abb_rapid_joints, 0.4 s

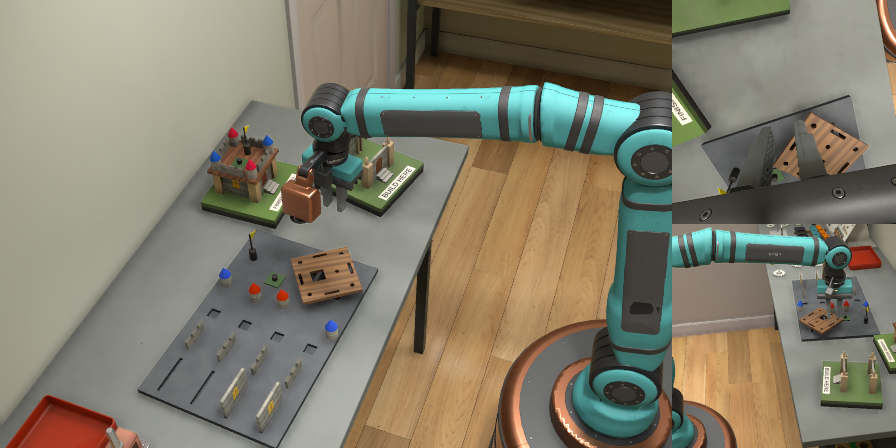R joints 11 3 97 0 79 -76, 675 -123 131, 0 0 -100, -90 43 0, 22. Camera 491 995 1214, 11 -69 -71, -99 -12 -4
MoveAbsJ [11.3,3.0,97.4,-0.1,79.4,-76.1], vmax, fine, tool0;
g_MoveTo 21.5;

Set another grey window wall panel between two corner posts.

MoveAbsJ [0.6,5.7,95.0,0.0,79.1,-67.6], vmax, fine, tool0;
